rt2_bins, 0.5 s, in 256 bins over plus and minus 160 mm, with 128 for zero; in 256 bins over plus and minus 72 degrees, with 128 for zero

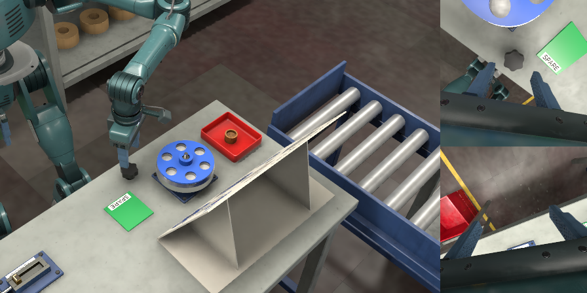R 394 -134 171, 0 0 -100, 0 100 0, 110. L 498 171 88, -1 0 -100, 65 -76 0, 59. Base. Camera 1363 -247 1151, -53 43 -73, 56 83 7

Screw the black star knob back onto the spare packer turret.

0 128 128 128 128 128 128 0 128 127 114 128 128 134 118 128 128 128
